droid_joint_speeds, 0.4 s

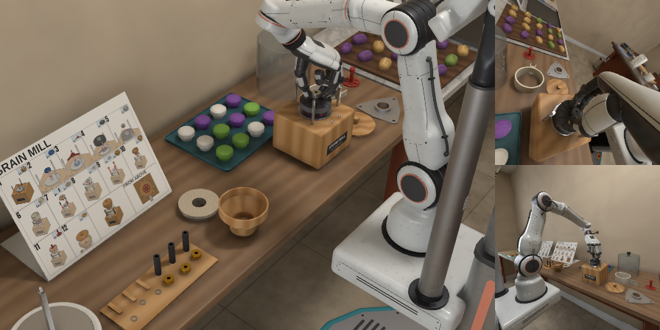R joints 6 13 100 -65 105 92, 508 -174 194, -1 1 -100, -56 -83 0, 23, tips 22 45 176, 34 89 178, 9 89 177, -13 57 86, -30 58 78. Torso joints 456. Base. Camera -419 1211 1275, 50 -59 -63, -76 -65 1

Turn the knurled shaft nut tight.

[0.08, -0.69, 0.80, 0.23, -1.58, -0.87, 0.84, 0.000, 0.000, 0.000, 0.000, -0.003, 0.000, 0.000, 0.000, 0.000, -0.001, 0.000, 0.010, -0.001, -0.003, 0.009, 0.000, 0.000, 0.000, 0.000]
